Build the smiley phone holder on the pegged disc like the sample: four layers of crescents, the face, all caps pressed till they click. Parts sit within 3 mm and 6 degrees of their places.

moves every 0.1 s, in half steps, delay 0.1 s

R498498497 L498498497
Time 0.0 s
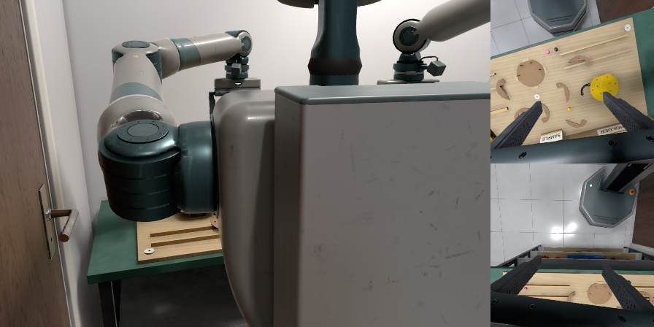C516 R592562479500600500401500486128e655464430 L494564538500600500401500485128e441508472

B501497501
B504491503
B508481506
B512471509
B516462512
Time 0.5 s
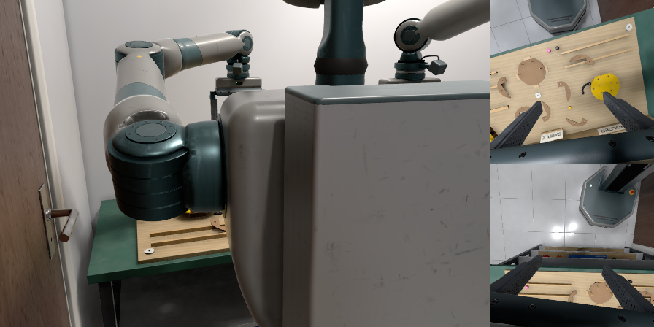C516 R594562482500600500401500484128e657464433 L496564540500600500401500484128e444509473

B520455515
B523449517
B525444519
B526440520
B528437521
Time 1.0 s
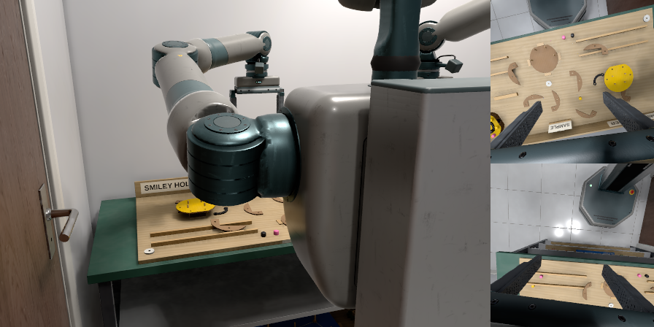C516 R611562501500600500402500478128e676464454 L510564554500600500402500478128e460509483

B528436521
B528437521
B527439520
B525442519
B523447518
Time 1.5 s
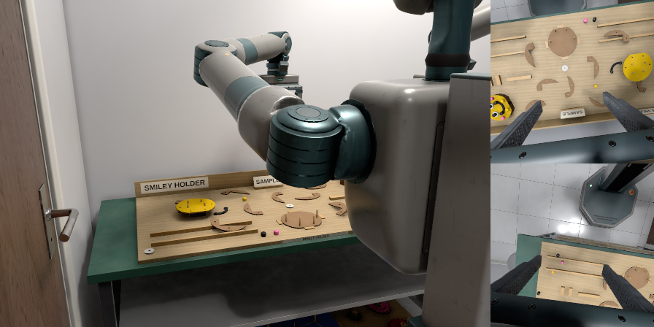C516 R632563527500600500404500471128e699464485 L526564572500600500404500471128e482509497

B520454516
B517461513
B513469510
B509478507
B505488504
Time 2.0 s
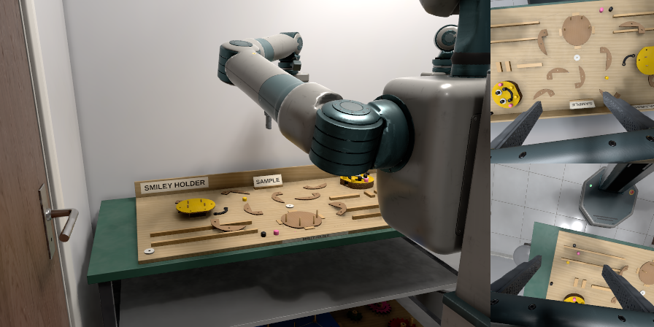C516 R643563544500600500406500466128e713464508 L535564584500600500406500466128e495508507

hold
hold
hold
hold
hold
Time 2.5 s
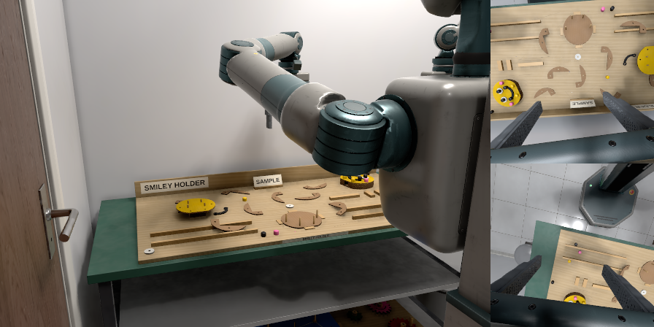C516 R643562545500600500406500466128e715464510 L535564584500600500406500466128e497508509

hold
hold
hold
hold
hold
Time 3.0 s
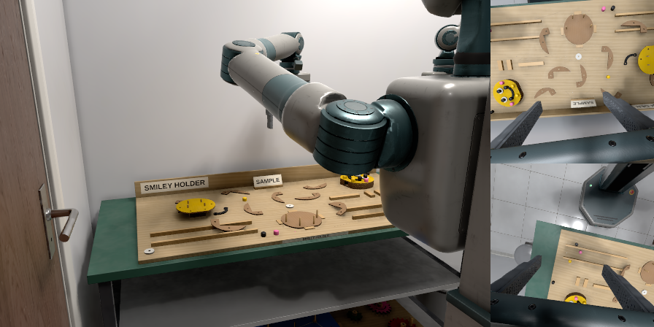C516 R644562546500600500406500466128e715464511 L536564585500600500406500466128e498508509

hold
hold
hold
R502496499500502500500
R507496500501504502500
R514494503501506502500
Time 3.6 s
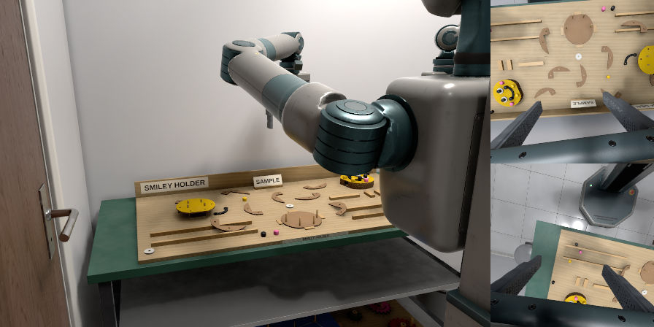C516 R644562546500600500406500466128e715464511 L536564585500600500406500466128e498508509

R519494505502508503500
R526494508503510505500
R531494509503512505500
R535494511504514507500e536518478
R540494511502516508500e538520474
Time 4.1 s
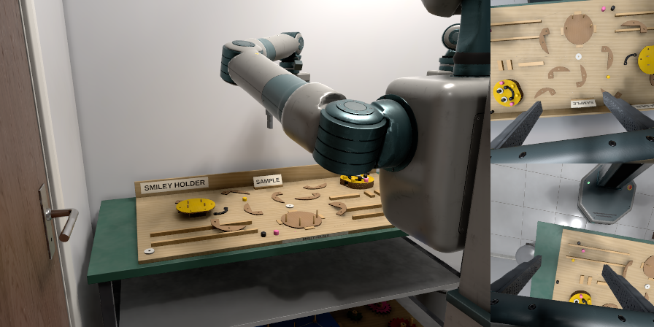C516 R648562547497600501404497472128e721467508 L536564585500600500406500466128e498508509

R542496512502518508500
R547498511502520511500
R549502512502522511500
R551506511501522513500
R552510508501522513500
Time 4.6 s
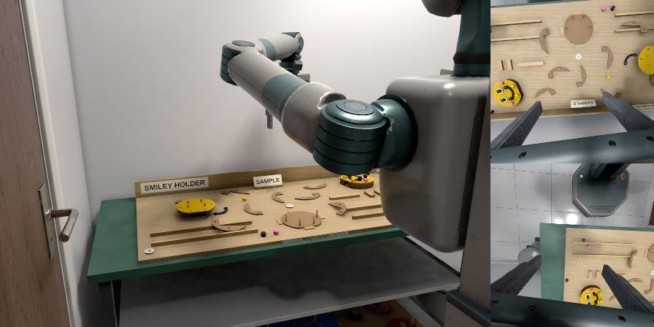C516 R657561551490599503402491484128e732474501 L536564585500600500406500466128e498508509

R549516508499522514500e558562469 L498498497
R545520505498522515500
R541526506496520516500
R535532504497520518500
R528540504495518519500e551598488
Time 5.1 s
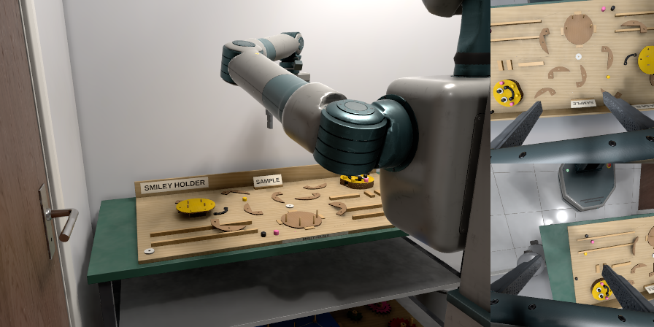C516 R667565553479598504402479500128e745488494 L536564585500600500406500466128e498509509

R520546502494516520500e545606496
R508550502491514520500e540610504
R497554502491512520500e531614512
R482556501491508520500e521618522
R469558503491504520500e515622528
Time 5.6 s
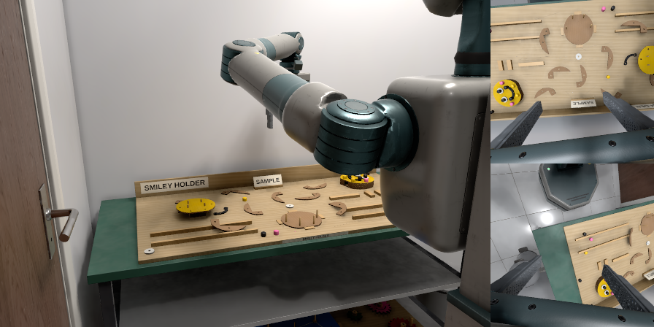C516 R671575554466594503407466512128e755509492 L536564585500600500406500466128e498508509

R457560503488502519500e503624543
R444560504488498519500e495622553
R431556502489494516500e484624562
R419552502491492515500e473614571
R409548501491490512500e459604579
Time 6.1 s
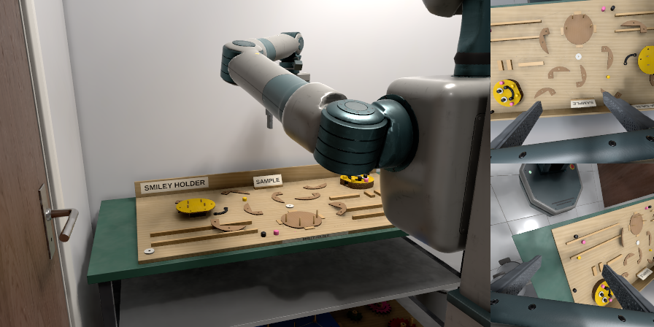C516 R662587555453588496413454516128e756533500 L536564585500600500406500466128e497509509

R400542500492486510500e451596584
R391536498493482507500e440584593
R390530497493480504500e430568597
R389526495497478502500e422552599
R388520493497476499500e418538599
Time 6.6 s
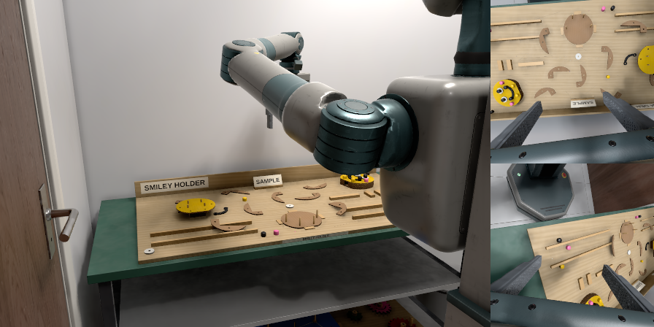C516 R643596556448584485415449511128e746552516 L536564585500600500406500466128e497508509

R389514490501476497500e412524598
R391510487503476493500e404516596
R396506486506476491500e404502592
R402504485507474489500e401490588
R410502487509476488500e398478583
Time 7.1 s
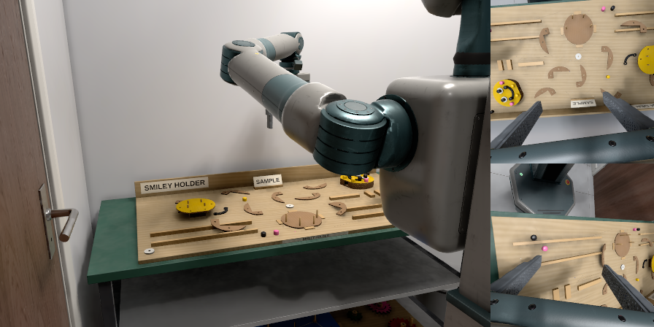C516 R620600554454585476413452496128e728557536 L536564585500600500406500466128e497508509

R417500487509476485500e400468578
R424498487513478483500e400462570
R433496489515478482500e403450564
R441494491516480481500e409446555
R449494493516482481500e410446548
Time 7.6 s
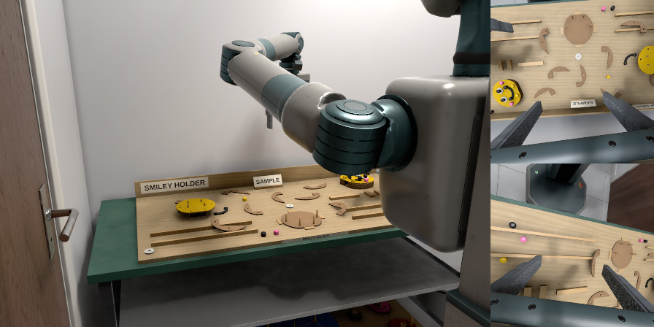C516 R603601552468591476410462478128e707550551 L536564585500600500406500466128e498508509

R456494497516484481500e415444540
R462494500517484482500e418442534
R469492503517486482500e423440528 Le505506504
R473492505517486482500e427444523
R477490505517488482500e432444518
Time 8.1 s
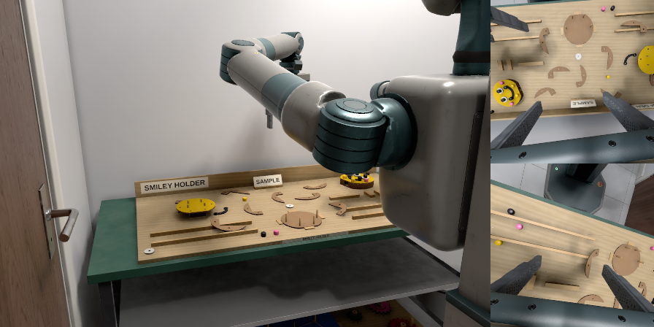C516 R594600552483597484410478463128e690538559 L536564585500600500406500466128e497508509

R480490505517490485500e440446513
R485492507515492486500e450454510
R488492507514494489500e455460506
R491492508513494490500e461466505
R494492506511496491500e464470503
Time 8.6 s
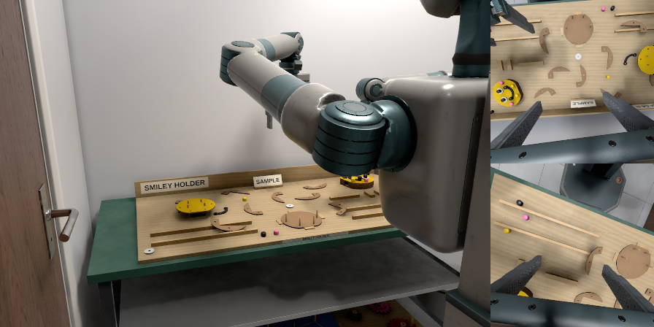C516 R590599553495600494411492455128e679527562 L536564585500600500406500466128e498509509

R495494503507496493500e473478502
R497494502506498494500
hold
hold
R500498500502500499500
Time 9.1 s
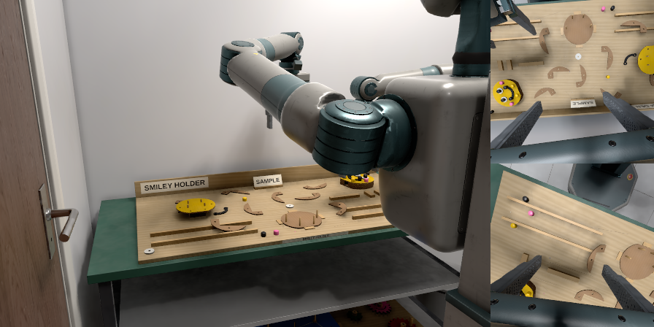C516 R589598555500600499412499453128e674522562 L536564585500600500406500466128e497508509

hold
R499498498
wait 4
R500496496
hold
R500496496
hold
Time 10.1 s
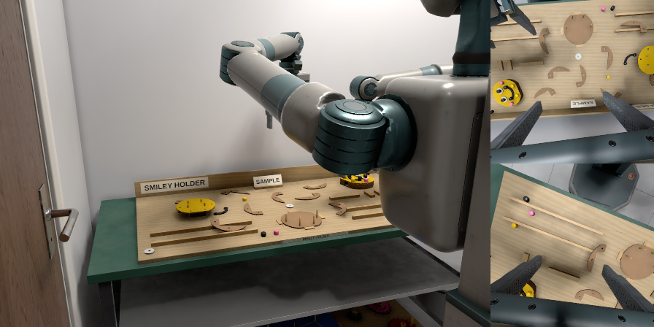C516 R589597555500600500412500453128e673522562 L536564585500600500406500466128e497508509

hold
R486498492501500490460 L488498500500518500460
R471500487503500477460 L475498501500538500460
R446512477506500459460e339498509 L454498505500566500460
R426524470509502445460e288502498 L436500506500586500460
R422548468510502443460 L424500509500604500463
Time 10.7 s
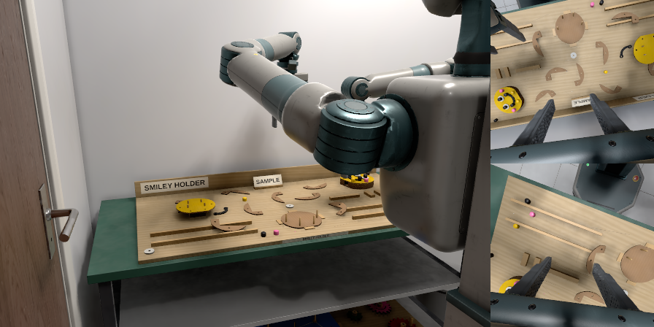C516 R586598553510599501412509453076e662520563 L533564585500600500402500483070e496509509

R434570472508502451485 L420500511500614500500e488512496
R455584480505500466500 L420506511500620500500
R478586490503500482500 L421522513500622500500
R492572495 L421544513500624500500
R501548497 L419572514500626500500
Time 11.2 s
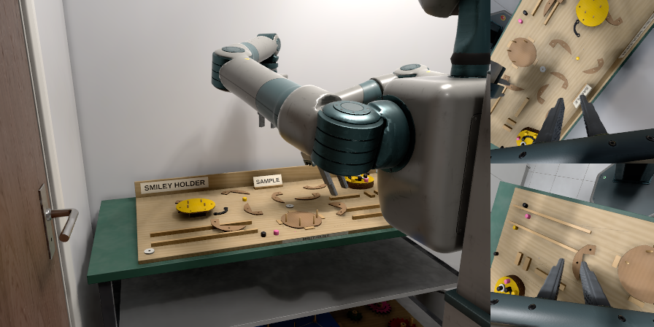C516 R573611548541591505420539455034e627528560 L517565588500600500418501558033e492512507

R501524497 L418594515500626500500e482562501
L417606513503626501500e482564504
L418610512503624501500e487560501
L426612510503612501500e494568509
R502498499 L440614509501594502500e501568506
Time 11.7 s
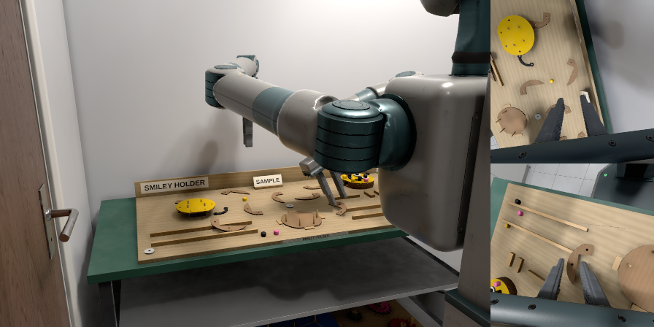C516 R573618548542591505420539455034e625532560 L499584591501600499493501600033e487524507

L459616506501564502500
L479620501501536502500
L493616500
L501610497
L502586496
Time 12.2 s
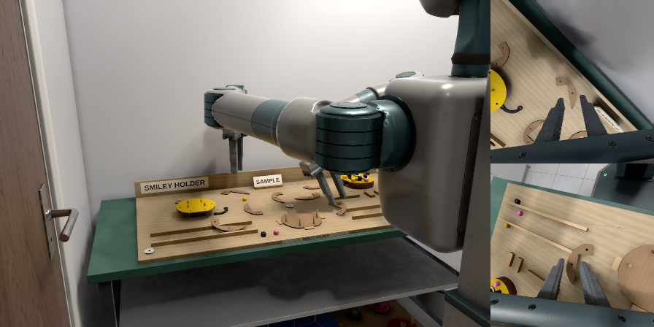C516 R573618548541591505420539455034e625532560 L491608593500600499537501593033e487538507

L503558498
L503528498
hold
hold
L501498497
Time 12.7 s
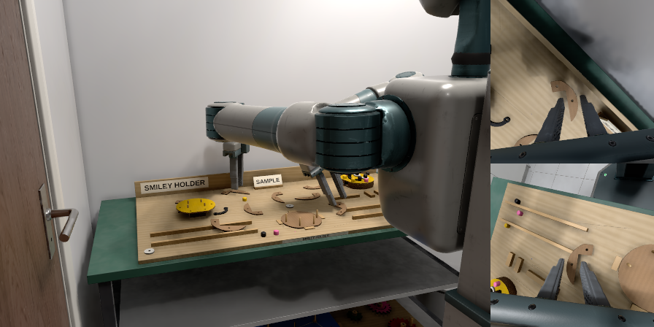C516 R573618548541591505420539455034e625532560 L491621593500600500537500593033e487545507

hold
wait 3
R503498498 L504494495
R504498500
L504494495
hold
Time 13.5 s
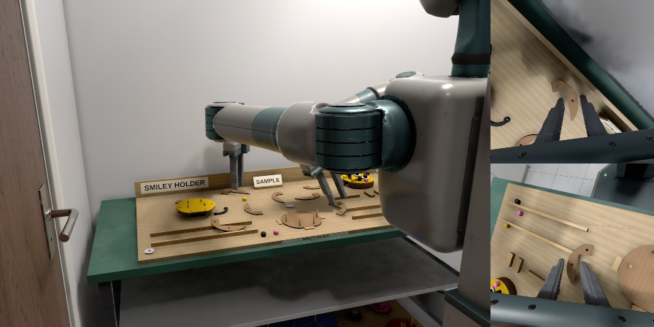C516 R573618548541591505420539455034e625532560 L491621592500600500537500593033e487545507

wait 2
R502502499 L502502499
R503508498 L502506499
R506516499 L502514499
R509520499 L502520499
R512518500500498500500 L501520497
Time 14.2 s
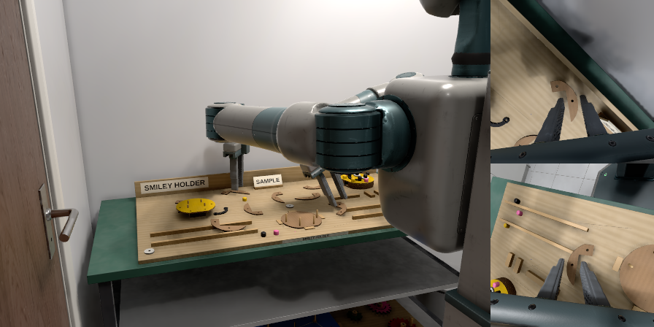C516 R574619548541591505420539455034e626533560 L491622593500600500537500593033e487545507

R509514499 L502516496
L502508496
hold
L502500496500498500500
R502500499500500500483 L503498498500498500484
